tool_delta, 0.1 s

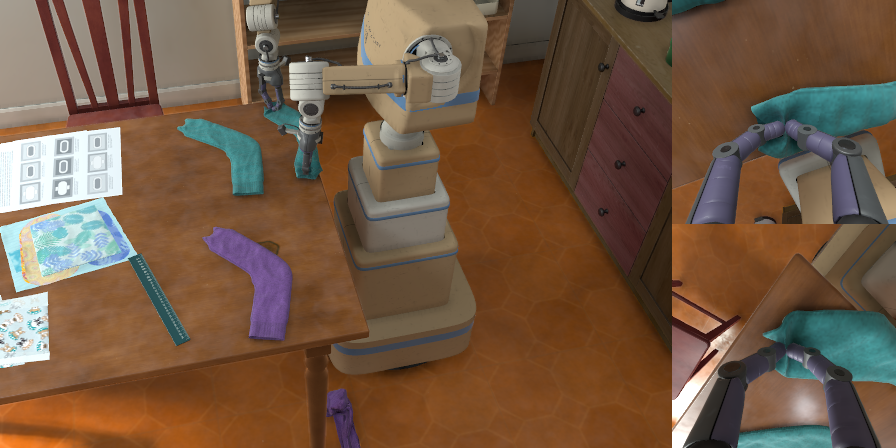R -181 1479 1935, 0 100 1, 76 0 -65, 0, tips 0 -6 147, 0 10 146. L -67 1482 1655, -7 100 2, 13 -1 99, 0, tips 0 9 142, 0 -7 141. Base. Camera 2265, 1 72 70, 100 -1 0

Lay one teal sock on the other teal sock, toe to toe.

R502503490496499500500t500534476i500457467 L500502489498500500500t500477487i500532479 B500500500
